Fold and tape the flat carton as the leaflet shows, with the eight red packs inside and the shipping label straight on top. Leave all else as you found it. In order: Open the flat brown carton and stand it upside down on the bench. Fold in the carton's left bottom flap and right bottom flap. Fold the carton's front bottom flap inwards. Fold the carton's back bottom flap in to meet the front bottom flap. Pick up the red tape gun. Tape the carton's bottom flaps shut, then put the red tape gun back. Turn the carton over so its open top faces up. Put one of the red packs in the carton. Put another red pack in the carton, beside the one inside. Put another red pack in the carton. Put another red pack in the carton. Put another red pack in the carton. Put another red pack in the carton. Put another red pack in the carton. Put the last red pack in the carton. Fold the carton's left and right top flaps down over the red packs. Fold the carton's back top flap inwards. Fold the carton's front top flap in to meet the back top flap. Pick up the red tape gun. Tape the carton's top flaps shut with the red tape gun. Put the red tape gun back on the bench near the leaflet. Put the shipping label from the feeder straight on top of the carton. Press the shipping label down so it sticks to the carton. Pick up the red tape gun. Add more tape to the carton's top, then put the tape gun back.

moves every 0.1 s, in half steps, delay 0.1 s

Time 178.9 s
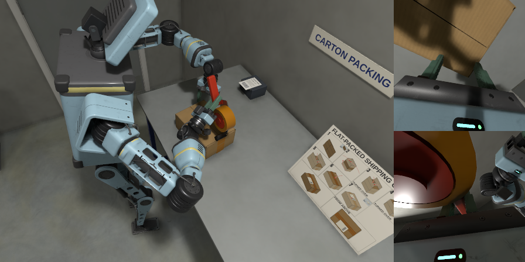C550 R527692463558460571449549570022e495697349 L516737496486598488424497565070e468672555

L502532501
L500524500
L500524500
hold
R506506500
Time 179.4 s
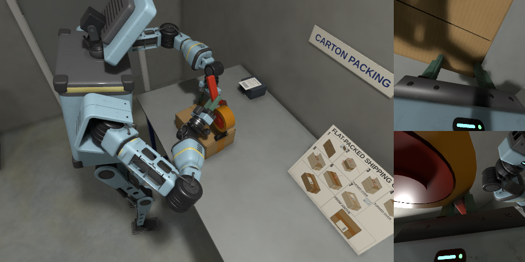C550 R526692463558459571449549570022e495697349 L516741497486598488431499572069e468675555

hold
R500508506501500502500
R491510518498500501500 L500522500503500505500
R480514534494500498500
R469516549491500495500
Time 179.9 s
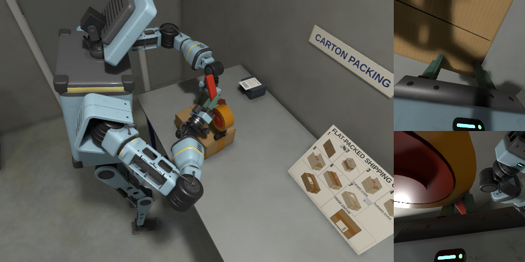C550 R525693466558461572450552569022e496698350 L516741497486598487431500572069e468675555

R461522562486500492500e522522554
R452526571482500491500e523524565
R448530579481500488500e522526575
R444536586479500488500e519530585
R441540589477500487500e515530592
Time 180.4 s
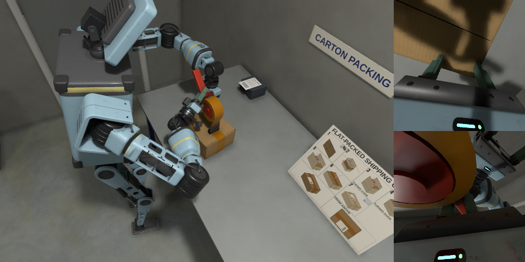C550 R510699486552468579460572556022e502704369 L516741497486598487431500572069e468675555

R439542588477500487500e509530596
R441542589479500488500e502528599
R441544589479500488500e496528601
R441542587481500488500e487526600
R439542586481500488500e481524601
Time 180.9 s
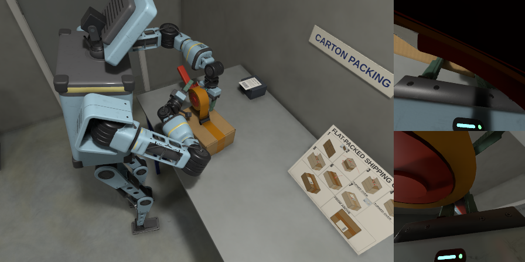C550 R493710510548479585474589536022e503710395 L516741497486598487431500572069e468675555

R442540585484500489500e475522599
R443540581484500489500e471520593
R446536576486500492500e466518586
R453532569490500493500e463516577
R457526562491500495500
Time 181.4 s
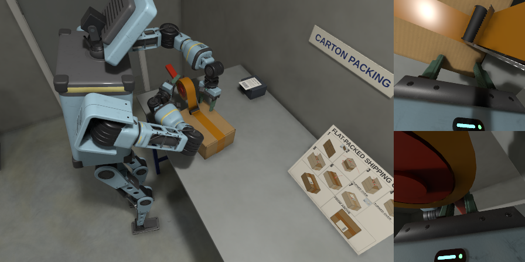C550 R478719529546488588485597521022e498713416 L516741497486598487431500572069e468675555

R463520556494498498500
R468514547498498499500
R474512540500500500500
R483516528
R497522510499500498500
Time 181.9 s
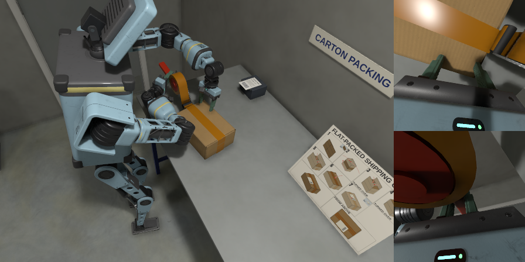C550 R468724543546491589488598516022e489716431 L516741497486598487431500572069e468675555

R508524494
R515516486
R515506484
R515502484
R517502486
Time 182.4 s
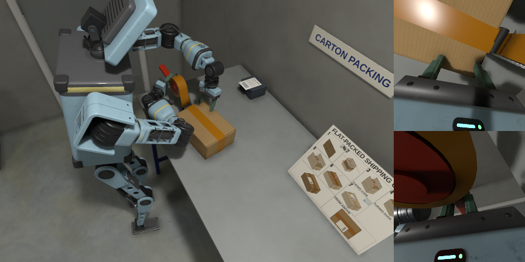C550 R469727541545490589488598517022e488717430 L517741496486598487431500572069e468675555

hold
hold
hold
R510512495
R509524496
R509536496
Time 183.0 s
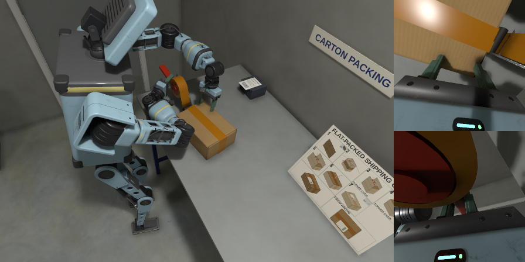C550 R470729541545490589487598517022e488718429 L517741496487598487431500572070e468675555

R507540496
R507538496
R507530496
R508518494
hold
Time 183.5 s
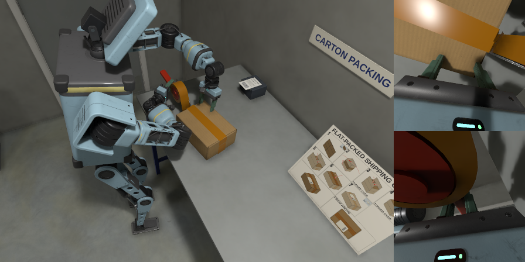C550 R470737541545490589488598517022e485721429 L517741496487598487431500572070e468675555

hold
R506488502500502500500 L501506511
R502466507505502504500 L511486518
R496430507512502508500 L530446534503496503500e503464497
R493398502518500511500 L533410543502490501500
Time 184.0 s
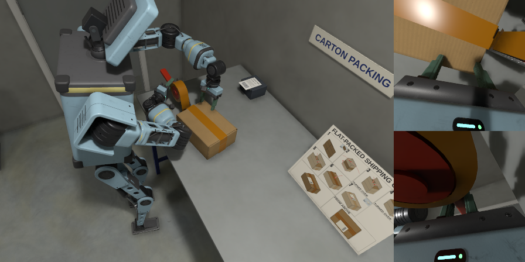C550 R470730541546487588484596522022e486721430 L520736500485598488430498572070e469672555

R497378489519500514500e525470499 L497416562500460500500
R508374471517500513500e534468489 L454444578500428500500
R528394446514500510500e545472459 L428466589500408500500
R546418420512500508500e552476428 L418476589498404499500
R559446407509500505500e552478409 L415482584498404499500
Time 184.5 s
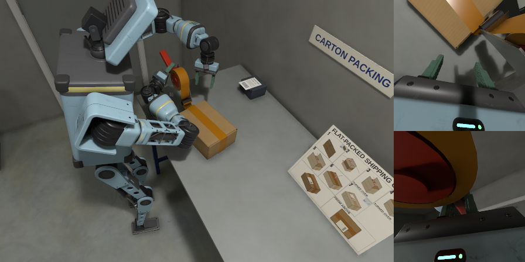C550 R473703533548481586473590535022e493715426 L511721518494598482403499525070e456664572

R559462407508500502500e545480405 L413480585498402499500
R544478429506500502500e531484424 L412480587498402499500
R527490458e517490451 L413482589500404500500
R513496483e507494477 L418482587500408500500
R506500495e502496494 L425484580498416499500
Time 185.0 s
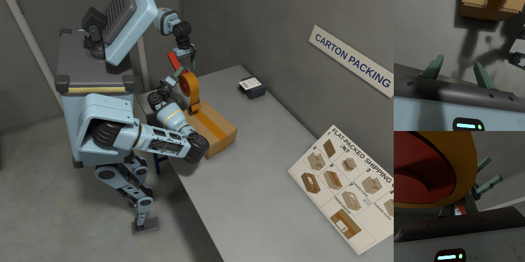C550 R485695515548477584471587540022e502710404 L486715543514598485426501433070e415661595

Re502498501 L443488558498438499500
L464494537499460502500
L485498516501480502500
hold
hold
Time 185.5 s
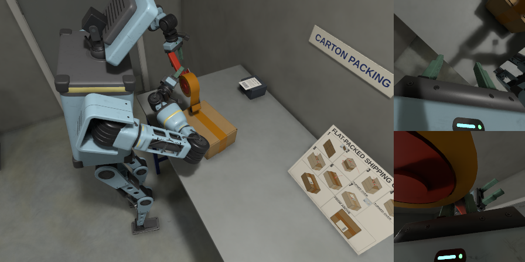C550 R485695514549477584471587540022e503710404 L478713552519598490452500412070e401663598

L500502500
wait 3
R500502500 L500502500
hold
L500502500
hold
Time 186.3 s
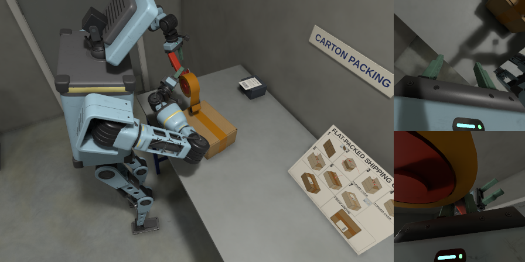C550 R485696514549477584471587540022e502710404 L478714553518598490452500412070e401663598

hold
B500499501
B499497502
B497494504
B496491506
B495488509
B494485511
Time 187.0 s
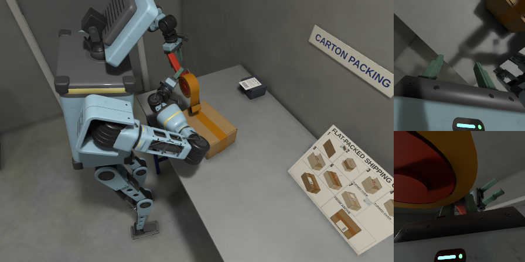C550 R484696513548477585470587540022e503710403 L476714551518598490453500412070e399663595

B492482513
B491479515
B490476517
B489473518
B489471520
